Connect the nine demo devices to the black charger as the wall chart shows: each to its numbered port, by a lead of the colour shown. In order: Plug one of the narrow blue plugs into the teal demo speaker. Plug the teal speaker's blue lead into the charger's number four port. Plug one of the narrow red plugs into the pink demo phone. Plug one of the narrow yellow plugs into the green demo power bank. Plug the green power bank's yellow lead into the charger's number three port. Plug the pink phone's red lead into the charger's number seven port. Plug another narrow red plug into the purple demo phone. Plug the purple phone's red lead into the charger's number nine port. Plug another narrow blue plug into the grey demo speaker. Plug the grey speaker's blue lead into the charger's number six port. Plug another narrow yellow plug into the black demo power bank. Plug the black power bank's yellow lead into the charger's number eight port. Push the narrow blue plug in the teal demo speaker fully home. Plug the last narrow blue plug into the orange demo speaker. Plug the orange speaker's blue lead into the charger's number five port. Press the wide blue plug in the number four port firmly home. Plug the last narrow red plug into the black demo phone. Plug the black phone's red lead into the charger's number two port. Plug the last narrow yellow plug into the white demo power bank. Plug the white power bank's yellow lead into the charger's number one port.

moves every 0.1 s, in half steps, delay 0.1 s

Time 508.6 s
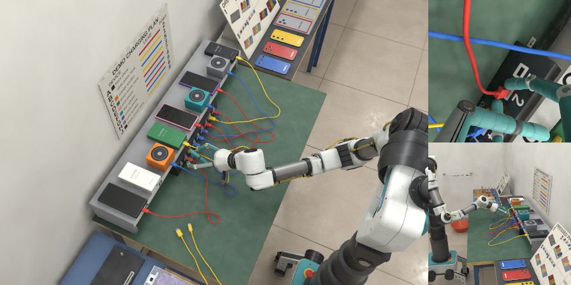C556 R472833461425556535449417523047t500553654i518506699m484505697e615804447

Ri499502501m499503502
Ri497502501m501502502
hold
Ri498501500m502501500
hold
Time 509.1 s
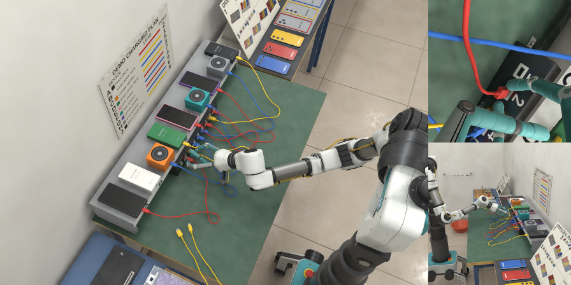C556 R472833461425556535449417523047t500553654i516509699m484508699e615804447

hold
R508500494500502500500
R516500491499502498500
R519502489
R516504491497500499500
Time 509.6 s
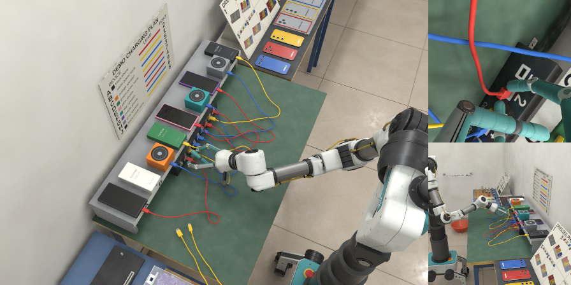C556 R474833460426557536449418524047t500553654i516509699m485509699e616804447

hold
hold
R502498496
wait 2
Ri494497498m506497498
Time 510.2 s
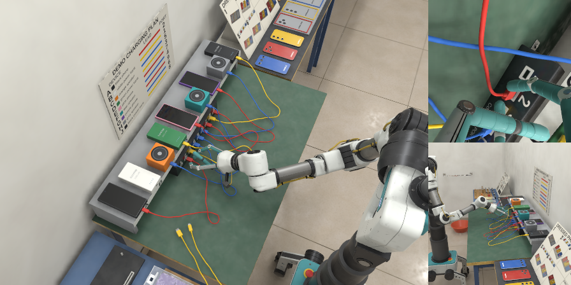C556 R475834460426557535449418525047t500553654i516509699m485509699e617804446

hold
Ri494497499m505497499
Ri495498500m504497500
hold
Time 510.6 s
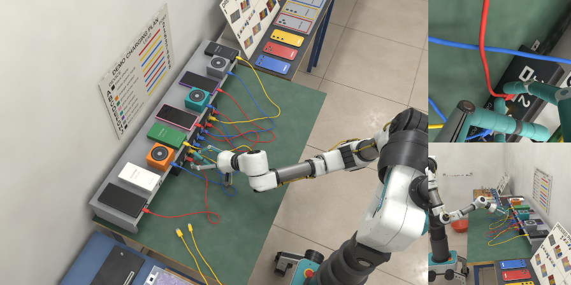C556 R475834460426557535449418525039t500553654i511505698m489505698e617804446

Rm505498499
Rm506499499
hold
Rm505499499
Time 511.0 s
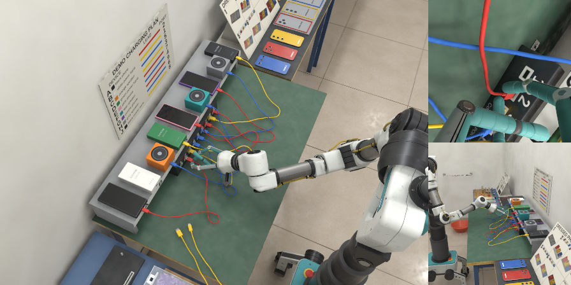C556 R475834460426557535449418525038t500553654i511505699m490504699e617804446

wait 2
R497494499
R494492502500502500500
R491490504
R487490506i496502499m504501499
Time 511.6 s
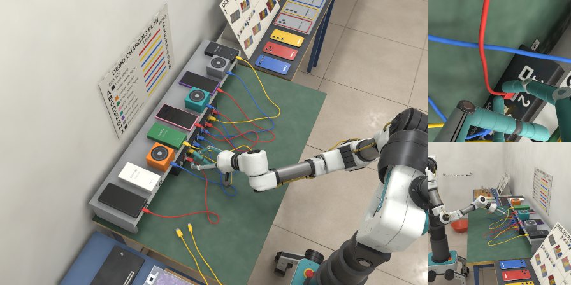C556 R475833460426557535449418525037t500553654i511503699m490503699e617804446

R486490507i496504500m503503500
R482490510i497506501m502505501
R480490509
R478490510
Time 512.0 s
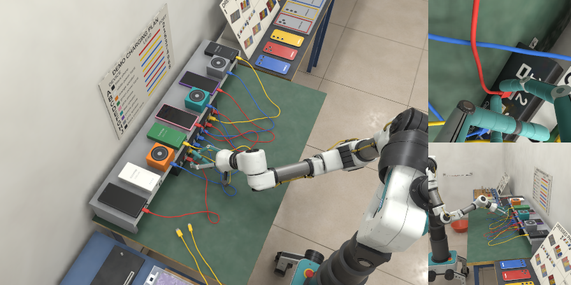C556 R473832461426557535448418525037t500553654i511500698m490500698e615804447

hold
hold
hold
R494498502i498508502m502509502
R502502499m501509502
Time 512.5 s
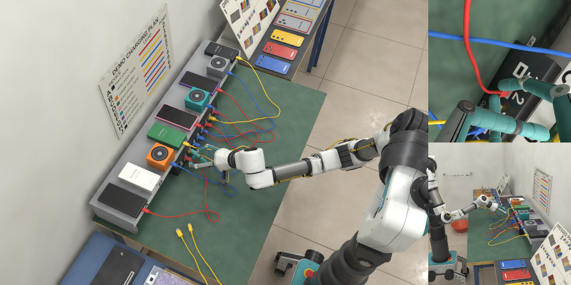C556 R473832461426558535448418525037t500553654i511498697m490498697e614804447

R507504495
R510506493m502507501
R508504494
R504500495
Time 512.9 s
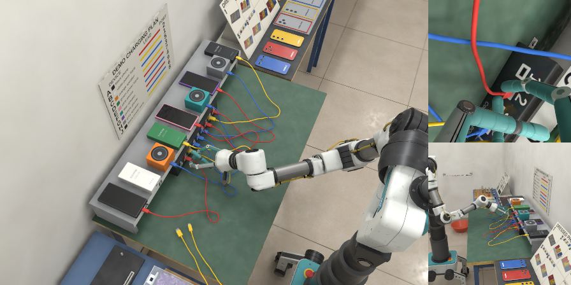C556 R474833460426557535449418525038t500553654i511504700m490505699e616804446

R502498496i497502500m503500499
Ri497502500m504498499
Ri497503500
Ri497504500m505498499
Ri507504499m493504499
Ri506503498m495503498
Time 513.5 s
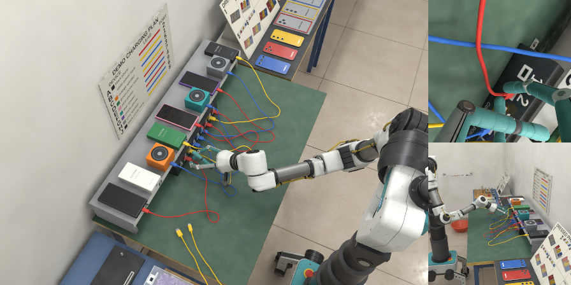C556 R474833460426557535449418525040t500553654i511507700m490506699e616805446

Ri507502499m494503499
Ri504501500m496502500
Ri501501501m497501501
hold
hold
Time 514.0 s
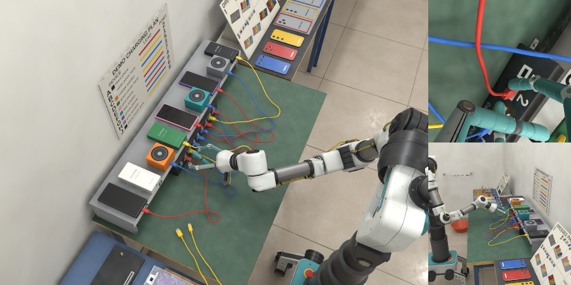C556 R474833460426557535449418525050t500553654i518510699m483510700e616805446

Ri499500500m500500501
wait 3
R518484490e512496511
R538470481
R560452471
R575442461
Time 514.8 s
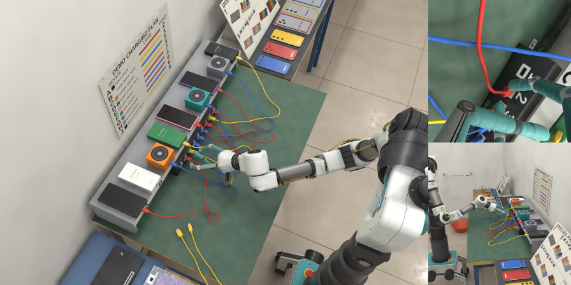C556 R478831459426557535449418525049t500553654i518510699m483510700e620804447

R578438447502502499500
R570442433502506499500e532512473
R546460408500514500500e499522438
R518482388500520500500e468530403
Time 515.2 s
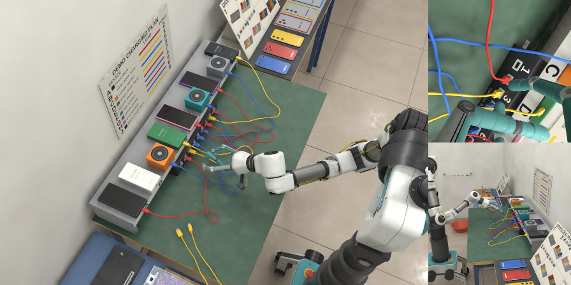C556 R490821449427557537449418526049t500553654i517510699m483510700e626806442

R489500374501526502500e444530379
R474512370503528501500e431524368
R467516367503528501500e427512368
R467516367503528501500e426502371
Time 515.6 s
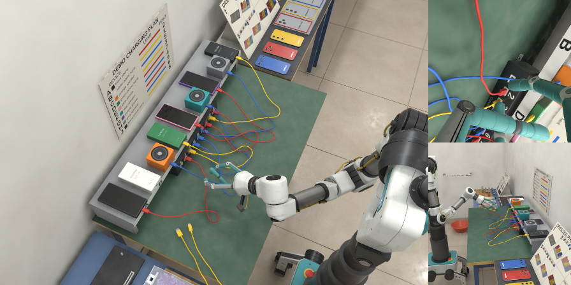C556 R489821429433557548454418533049t500553654i517510699m483510700e615811420

R467516367501528502500e427490375
R467516367501528502500e426482378
R467516370501528502500e426472381
R467516370501526502500e417462397
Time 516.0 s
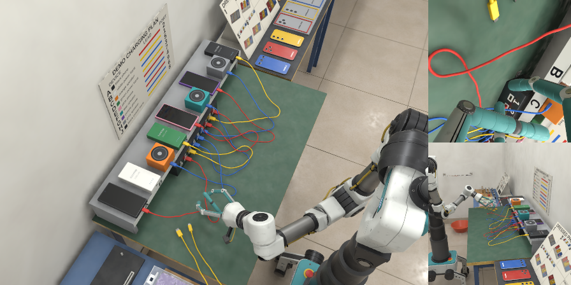C556 R484824407442556559460417539049t500553654i517510699m483510700e602808399

R469514381501524502500e416456417
R473514397501522502500e426456427
R481510423501516502500
R487506446498510501500
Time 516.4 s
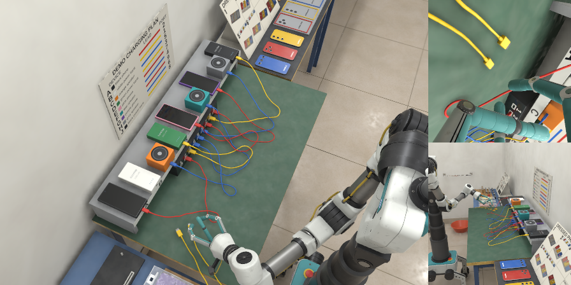C556 R479827388450554568468416543049t500553654i517510699m483510700e589801385

R494502470498506501500
hold
hold
R502498499
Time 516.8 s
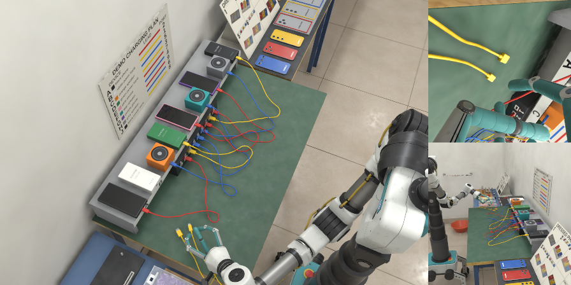C556 R477828383453554570470416545049t500553654i517510699m483510700e586799381

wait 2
R496510505498506497500
R492522513495512496500e472484498
R484534523494516495500e463480506
R481540530493514497500e463484513
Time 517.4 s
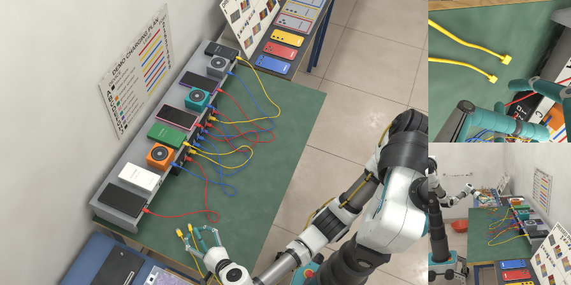C556 R477831385457556570470417548049t500553654i517510699m483510700e583797381

R482540534496510498500e472490516
R484536530
R490530524
R493524515
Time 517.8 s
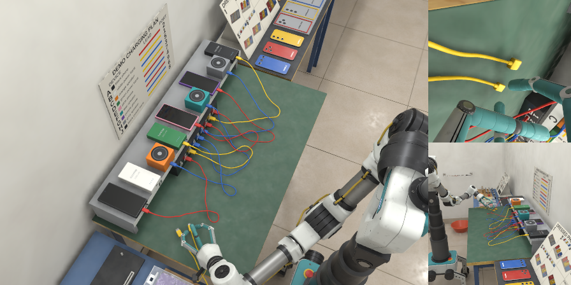C556 R474838390461558572472419551049t500553654i517510699m483510700e579796383

R497514507
R499506503
hold
hold
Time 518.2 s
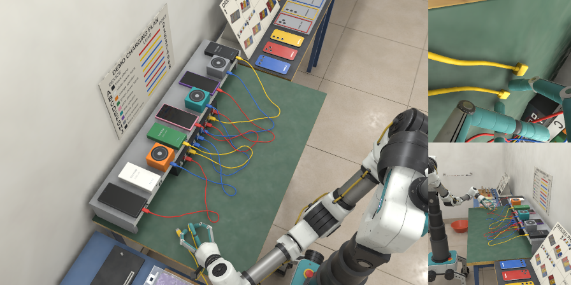C556 R473841392461558572472419551049t500553654i517510699m483510700e579796384

hold
Ri496498501m505497500
hold
Ri495497500m505497500
Ri494496499m506497499
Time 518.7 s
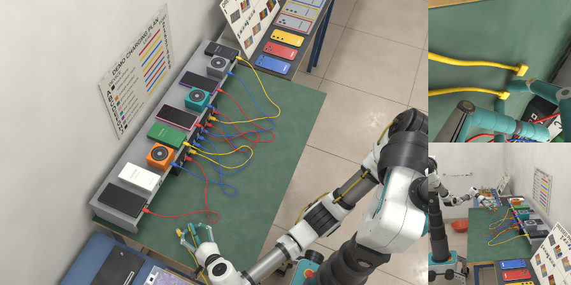C556 R473840392461558572472419551043t500553654i514508700m487507700e579796384

Ri494497499m505497500
Ri494497499m505497500
Ri494497499m505497500
Ri493496499m506496499
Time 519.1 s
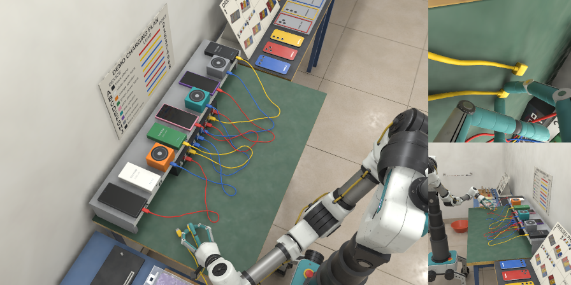C556 R473840392461558572472419551040t500553654i511506700m489507701e579796384

Rm508495497
Ri491496497m510494496
Ri490495496
hold
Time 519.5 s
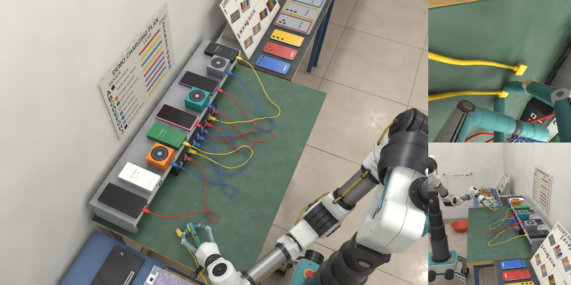C556 R473840392461558572472419551039t500553654i511506701m489506701e579796384

Ri489496496m510495496
hold
R502496499i494498498m506497498
R502484499
R493476493500496500500
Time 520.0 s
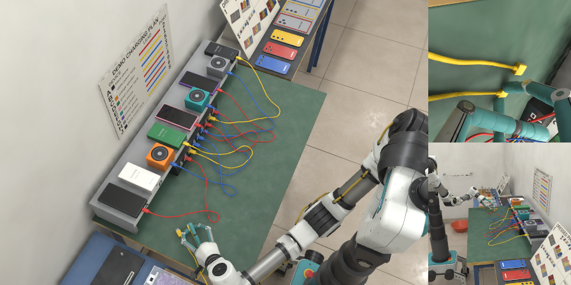C556 R473839392461558572472419551038t500553654i511504700m489504701e579796384

R480474485500490500500m507499498e481494515
R466480479500484500500e473490521
R460490477500482500500
R466500479500484500500
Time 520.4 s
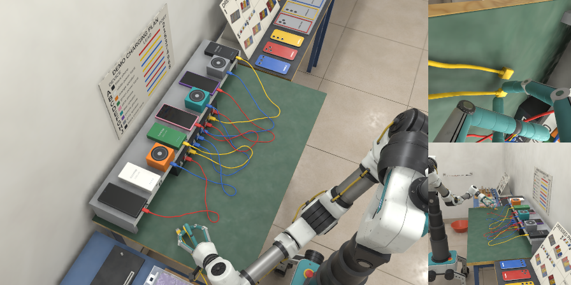C556 R467836389456558569468419549038t500553654i511504700m489504701e576794386

R479508483e486492507
R492512491e490496510
hold
hold
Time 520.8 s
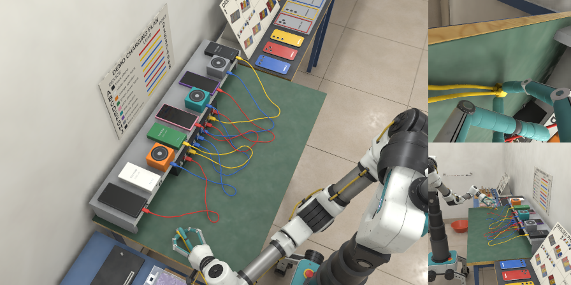C556 R464838387453558567466418547038t500553654i510504700m489505701e574793387

hold
R500500500
hold
Ri503502500m497502500
Ri502501499m498501499
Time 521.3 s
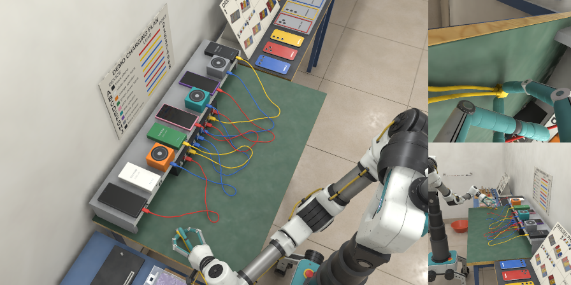C556 R464838387453558567466419547040t500553654i511505700m488505701e574793387

Ri502501499m498501499
Ri503502500m497502500
hold
Rm499502500
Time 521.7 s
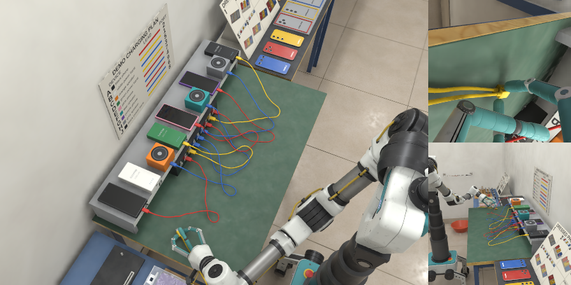C556 R464838387453558567466419547045t500553654i515507700m485508700e574793387

Ri501501500
hold
Ri500501500
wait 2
R503498498499500498500
R505498494496502498500
R506498491
R506498491495502496500e493494500
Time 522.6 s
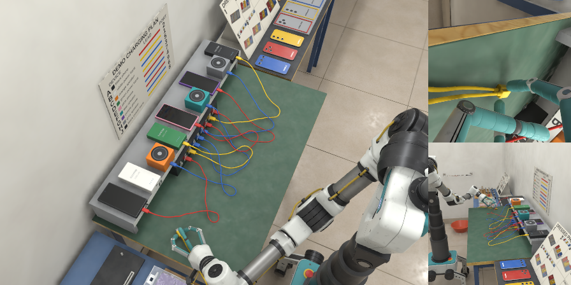C556 R465838386454559566466420548046t500553654i515508700m485508700e574793387

R506500491496502498500e492494506
R504502492e491496508
Re493498505
R505500497
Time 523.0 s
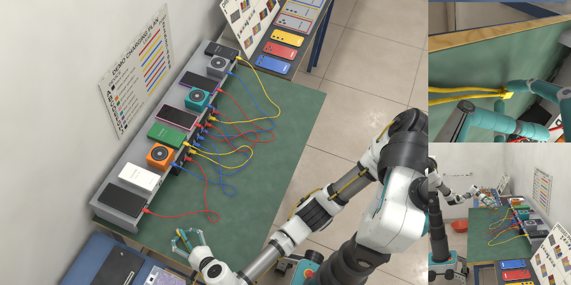C556 R465839385455561565465421550046t500553654i515508700m485508700e572793388

hold
hold
hold
Ri495497499m505497499
Ri493496498m507496498
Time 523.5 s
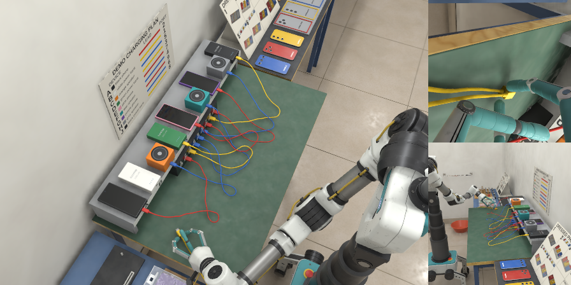C556 R466839385455561565465421550046t500553654i515508700m485508700e573793388

Ri493496498m507496498
Ri494497498m506497498
Ri494497498m506497498
Rm507497498
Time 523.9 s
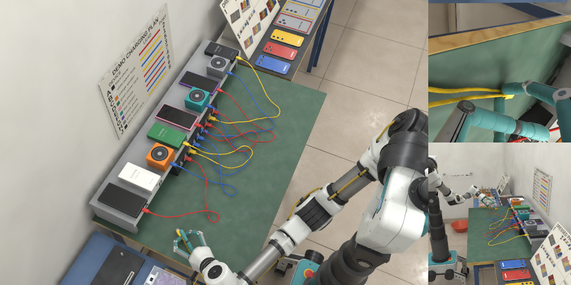C556 R466839385455561565465421550036t500553654i509505698m491504698e573793388

Ri493498498m508497497
Ri492498497m508498497
Ri491499497m509499497
Ri490500497m509500497
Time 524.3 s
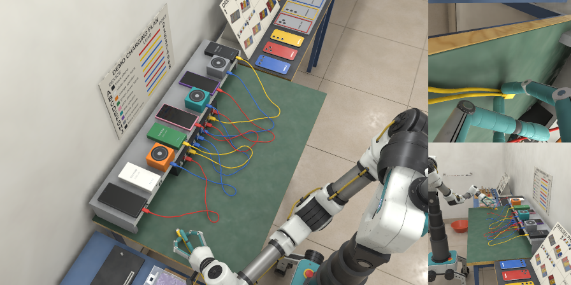C556 R466839385455561565465421550035t500553654i509504698m492504698e573793388

Ri490501497
hold
hold
hold
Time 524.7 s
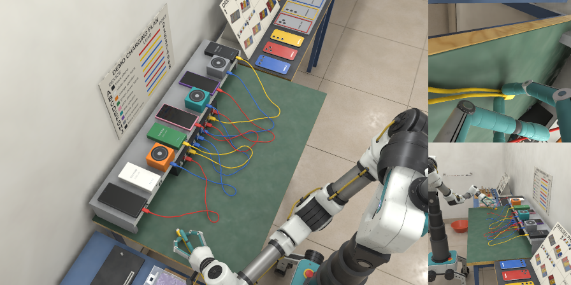C556 R466839385455561565465421550036t500553654i508506698m491504698e573793388

hold
hold
R505480497
R507458493
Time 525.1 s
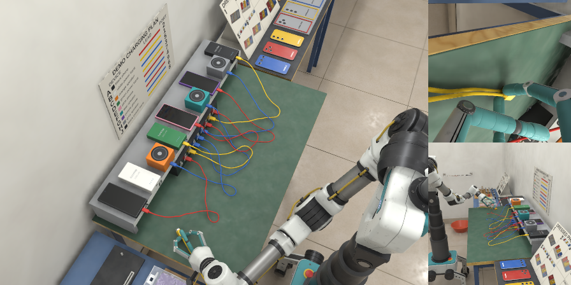C556 R466839385455561565465421550036t500553654i508507698m491504698e573793388

R516430484
R524412481
R528400491500494500500
R525396512500486500500e509514538
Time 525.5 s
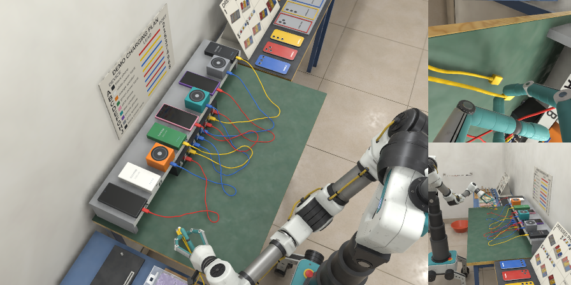C556 R468827382455561565465421551036t500553654i508507698m491504698e574793388

R517410546500474500500e515526575
R505426574500466500500e520530603
R497446592502460499500e525530618
R490458599502460499500e529522623
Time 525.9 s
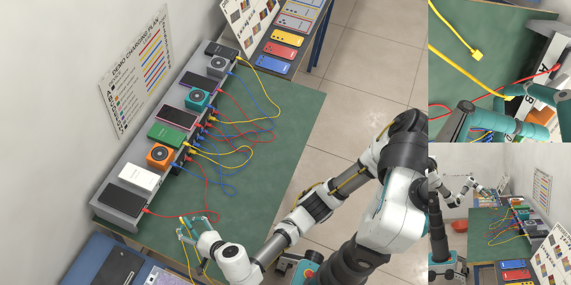C556 R470813390445562556457422545036t500553654i508507698m491504698e577798403

R482478597503460501500e531516624
R471496595501460502500e531508619
R461512588501464502500e527500610
R452518579500470500500e518492594
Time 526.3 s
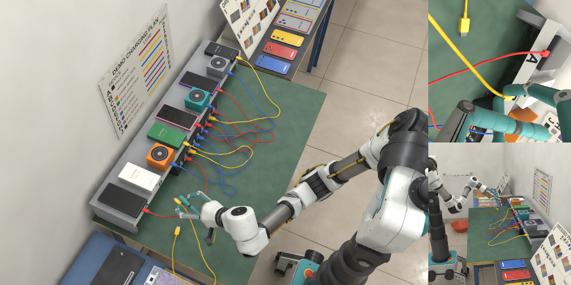C556 R465810406433562542448421533036t500553654i508507698m491504698e583800424

R451522560500480500500e502488564
R453520542e492488534
R469512519e490492514
R485504506
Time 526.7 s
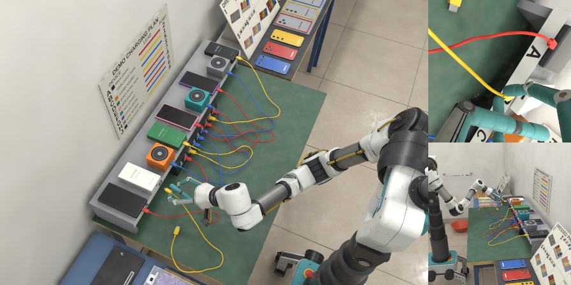C556 R457814416429562534444421527036t500553654i508508698m491503698e582798432

hold
hold
hold
R499498498502498499500
R500496500502496499500
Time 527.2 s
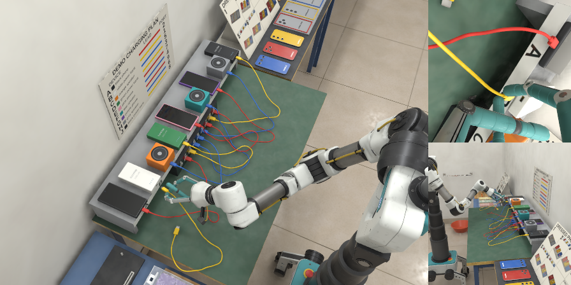C556 R456814416429562534444421527036t500553654i508508698m491503698e582798432

R500494500503494498500
R500494500504494499500
R497494499504494499500
R497494499503494498500
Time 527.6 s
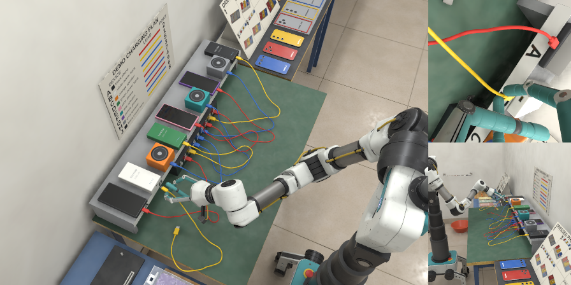C556 R455814417429562533443421523036t500553654i508508698m491503698e582798434

R498492501503494498500
R500494500503494498500
R500494500503494498500
R500494500503494498500
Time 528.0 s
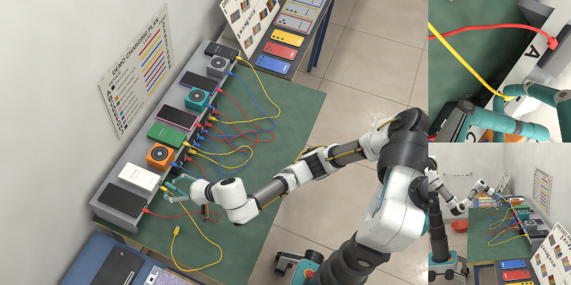C556 R455813417428562531441422520036t500553654i508508698m491503698e582797435

R498494501505494497500
R498496501505494497500
R498494501503494498500
R500494500503494498500
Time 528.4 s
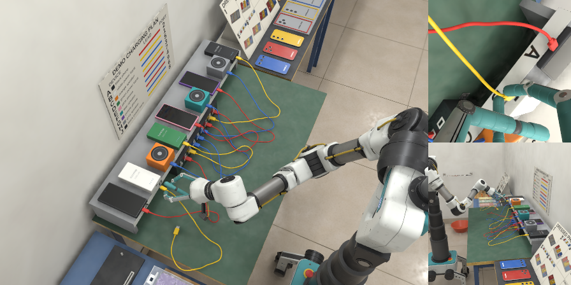C556 R455812418428563530439423516036t500553654i508508698m491503698e581796437

R500494500503494498500
R499494498503494498500
R497494499503494498500
R497494499503494498500
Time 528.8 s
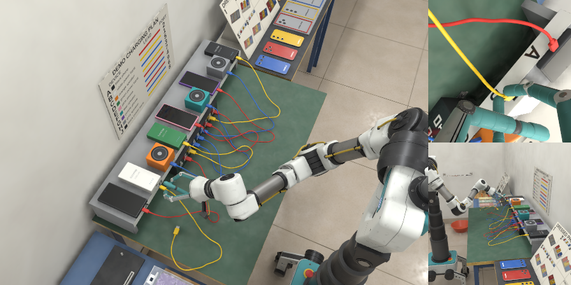C556 R454812418428563529437423512037t500553654i508508698m491503698e581796438

R497496502
R497498502502498499500
R495500503
R495500503
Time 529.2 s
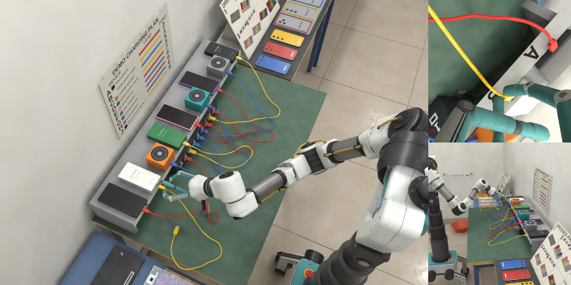C556 R453811419428564528436424510037t500553654i508508698m491503698e580795439

R493498505
R492496503
R492496503
hold
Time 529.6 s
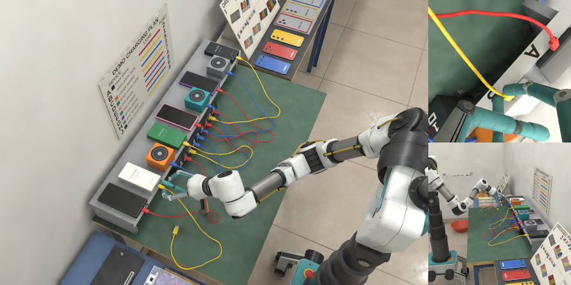C556 R452812419428564528436424510035t500553654i508506698m492502698e580795439

hold
hold
R496494501
R494492502
R491492504
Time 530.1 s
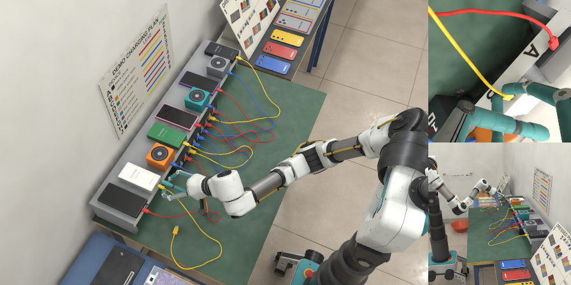C556 R452811419428564528436424510035t500553654i509505698m492501697e579794439

R490492507m508504498
R492494506i490502497m507505499
Rm506506499
hold
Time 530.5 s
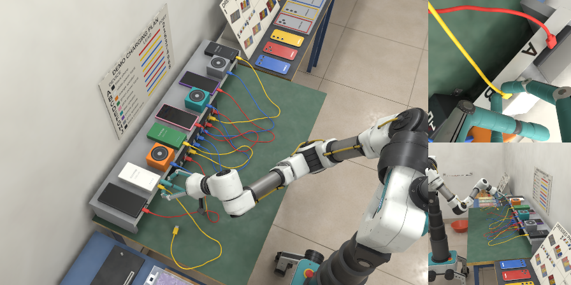C556 R452811420428564528436424509035t500553654i510503697m493499696e579794439

hold
hold
R492498506
R490498510
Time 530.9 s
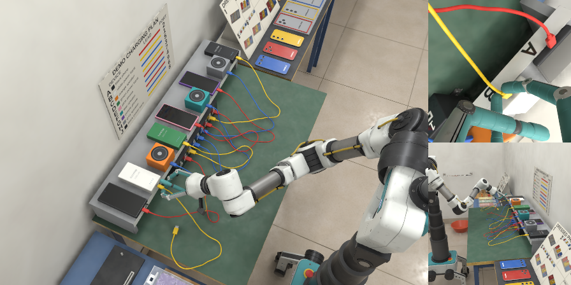C556 R451811420428564528436424509035t500553654i510503697m493499696e579794439

R486498512
R485496513
hold
hold
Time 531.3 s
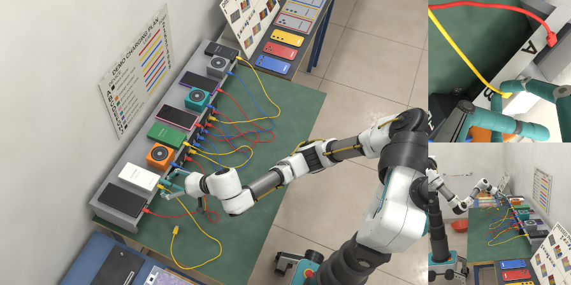C556 R450811421428564528436424509035t500553654i511501697m493499696e578793440

hold
hold
hold
R493498505
